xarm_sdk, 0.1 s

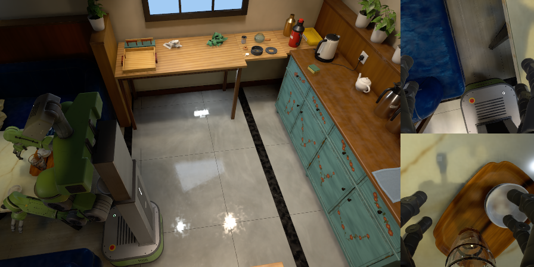R 592 -408 865, 16 -19 -97, -76 -65 0, 97, tips 19 -57 146, 18 56 147, -18 56 146, -18 -56 147. L 458 96 904, 33 -9 -94, -26 -97 0, 126, tips 18 74 147, 18 -74 147, -18 -74 147, -18 74 147. Base. Camera -444 775 2312, -9 -63 -77, -99 14 0
right.set_servo_cartesian([592.3, -408.4, 864.5, 179.9, -14.4, -49.2])
right.set_gripper_position(653)
right.move_thumb(18.9, -56.5, 146.5)
right.move_index(18.4, 56.4, 146.6)
right.move_middle(-18.4, 55.9, 146.5)
right.move_ring(-18.4, -56.5, 146.5)
left.set_servo_cartesian([457.9, 96.4, 904.0, 179.9, -20.1, -14.8])
left.set_gripper_position(850)
left.move_thumb(18.4, 74.0, 146.6)
left.move_index(18.4, -74.0, 146.6)
left.move_middle(-18.4, -74.0, 146.6)
left.move_ring(-18.4, 74.1, 146.6)
base.move(0.0, 0.0, 0.0)

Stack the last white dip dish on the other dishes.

right.set_servo_cartesian([634.5, -373.3, 856.2, 180.2, -14.8, -43.3])
right.move_thumb(18.9, -57.3, 146.4)
right.move_index(18.4, 56.8, 146.5)
right.move_middle(-18.4, 56.0, 146.4)
right.move_ring(-18.4, -56.7, 146.5)
left.set_servo_cartesian([458.3, 96.3, 903.9, 179.9, -20.0, -14.8])
left.move_index(18.4, -74.1, 146.5)
left.move_middle(-18.4, -74.1, 146.5)
base.move(0.2, 0.1, 0.0)
